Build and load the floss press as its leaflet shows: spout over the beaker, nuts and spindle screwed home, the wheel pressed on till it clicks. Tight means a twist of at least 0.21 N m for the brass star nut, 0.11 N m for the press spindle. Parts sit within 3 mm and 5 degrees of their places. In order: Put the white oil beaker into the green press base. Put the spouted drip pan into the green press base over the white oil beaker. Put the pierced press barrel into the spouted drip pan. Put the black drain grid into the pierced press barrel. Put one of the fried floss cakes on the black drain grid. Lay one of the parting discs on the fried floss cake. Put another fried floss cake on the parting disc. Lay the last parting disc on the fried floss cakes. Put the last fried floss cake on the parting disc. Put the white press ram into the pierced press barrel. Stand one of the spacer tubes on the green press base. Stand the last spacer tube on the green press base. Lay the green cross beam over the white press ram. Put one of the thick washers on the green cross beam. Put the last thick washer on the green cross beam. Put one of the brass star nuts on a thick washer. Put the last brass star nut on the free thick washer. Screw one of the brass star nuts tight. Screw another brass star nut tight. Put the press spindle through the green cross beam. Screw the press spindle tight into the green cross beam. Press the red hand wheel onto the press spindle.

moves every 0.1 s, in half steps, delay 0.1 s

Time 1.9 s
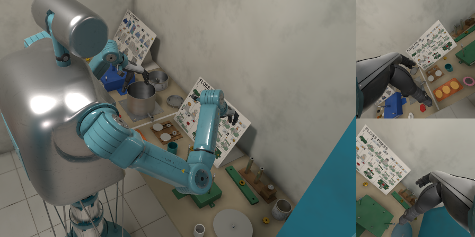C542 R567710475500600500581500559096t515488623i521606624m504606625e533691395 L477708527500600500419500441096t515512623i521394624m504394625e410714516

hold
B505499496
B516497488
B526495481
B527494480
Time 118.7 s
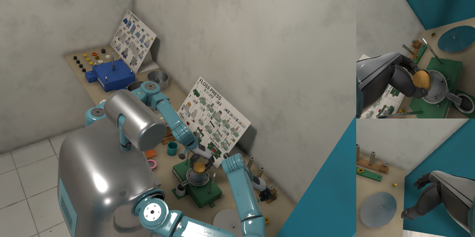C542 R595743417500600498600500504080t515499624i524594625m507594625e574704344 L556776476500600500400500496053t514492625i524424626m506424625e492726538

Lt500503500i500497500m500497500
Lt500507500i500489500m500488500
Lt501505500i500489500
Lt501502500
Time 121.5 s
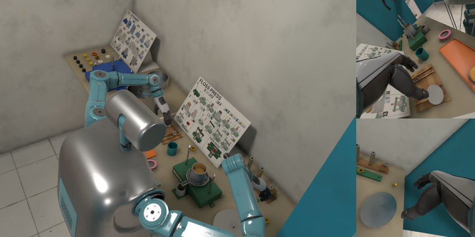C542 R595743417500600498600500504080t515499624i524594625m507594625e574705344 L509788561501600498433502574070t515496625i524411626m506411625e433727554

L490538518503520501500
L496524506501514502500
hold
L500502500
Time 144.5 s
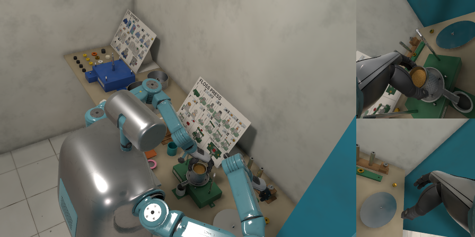C542 R595743417500600498600500504080t515499624i524594625m507594625e574705344 L556783476499600500400499495065t515495625i524414626m506415626e493722537

hold
Lt501482499i500509500m500510499
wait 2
L503498501
L503498503
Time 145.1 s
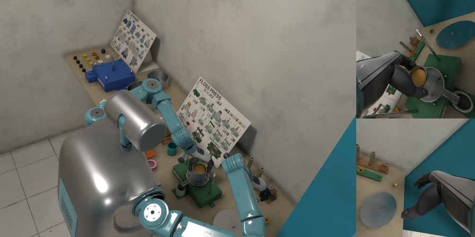C542 R595743417500600498600500504080t515499624i524594625m507594625e574705344 L556783476499600500400499495062t515493625i524415626m506416626e493722537

L502498504
L496498502
L496498500
L497498497
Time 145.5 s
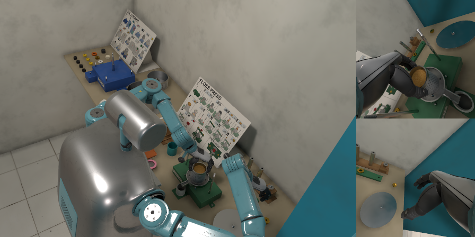C542 R595743417500600498600500504080t515499624i524594625m507594625e574705344 L556783477499600500400499495062t515493625i524415626m506416626e493722537

L498500495
L502500495
L505498498
L504498500
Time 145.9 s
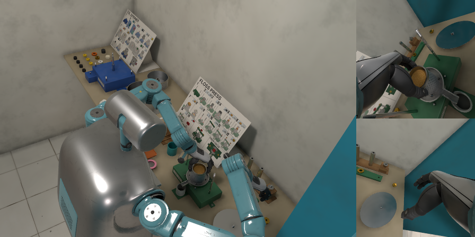C542 R595743417500600498600500504080t515499624i524594625m507594625e574705344 L556783476499600500400499495062t515493625i524415626m506416626e493722537

L503498503t500482498m500509498
L501498506
L498498505
L495498502
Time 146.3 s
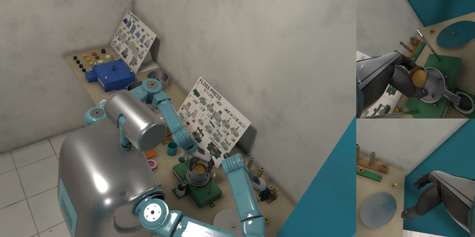C542 R595743417500600498600500504080t515499624i524594625m507594625e574705344 L556783477499600500400499495062t515493624i524415626m506416625e493722537

L495500498
L497500497
L499500494
L502498495
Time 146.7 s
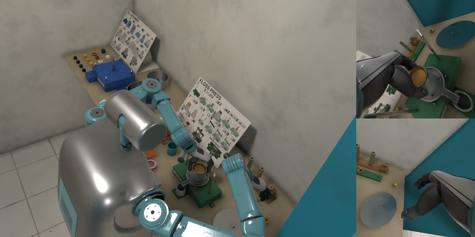C542 R595743417500600498600500504080t515499624i524594625m507594625e574705344 L555783476499600500400499495062t515493624i524415626m506416625e493722537

L504498498e503492497
L505498502
L503500503
L502500504
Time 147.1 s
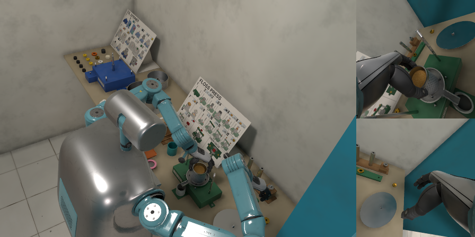C542 R595743417500600498600500504080t515499624i524594625m507594625e574705344 L556782476499600500400499495062t515493624i524415626m506416625e493721537

L499500503
L496500500
hold
hold
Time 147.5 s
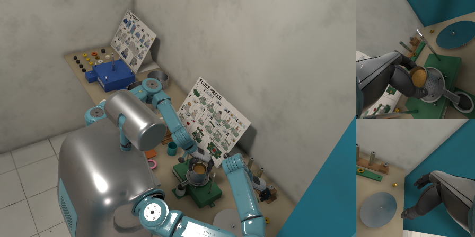C542 R595743417500600498600500504080t515499624i524594625m507594625e574705344 L556783476499600500400499495062t515493624i524415626m506416625e493721537

hold
Lt500491500i499504500m500505500
Lt500499500i500500501m500501500
Lt500501500i500499500m500499500
Lt500501500i500499500m500498500
Lt500502500i500498500m500498500
Lt500502500i500497500m500497500
Lt500507500i500493500m500492500
Lt500505500i500494499
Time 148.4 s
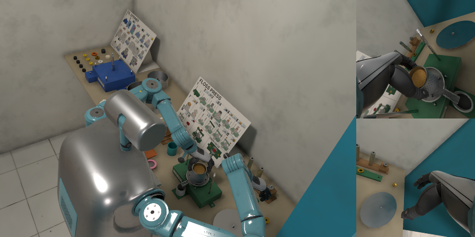C542 R595743417500600498600500504080t515499624i524594625m507594625e574705344 L556783476499600500400499495070t515496624i524412626m506412626e493721537

hold
hold
L500492500
L500478500
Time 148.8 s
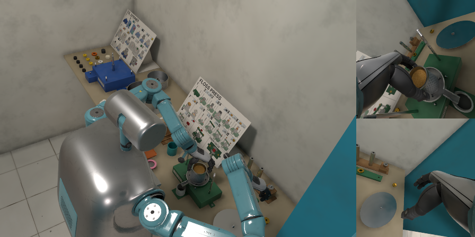C542 R595743417500600498600500504080t515499624i524594625m507594625e574705344 L556783476499600500400499495080t515501624i524406625m506406626e493721537

L496460506500498500500
L490442518500496500500
L478436539500492500500e463458525
L463444565500488500500e440464538
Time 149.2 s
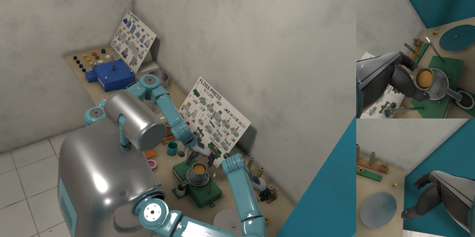C542 R595743417500600498600500504080t515499624i524594625m507594625e574705344 L555775478499600500400499493080t515501624i524406625m506406626e491717538

L451458581500486500500e418476548
L446468588500484500500e409482546
L441474588500484500500
L438478587501486502500
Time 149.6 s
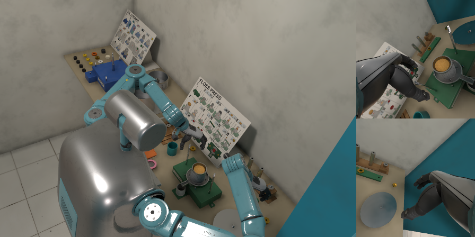C542 R595743417500600498600500504080t515499624i524594625m507594625e574705344 L544764496500600500402500482080t515501624i524406625m506406626e475711548

L438480587501486502500
L436484586500486500500
L433486585500486500500e390504508
L433488585501486502500e391506501
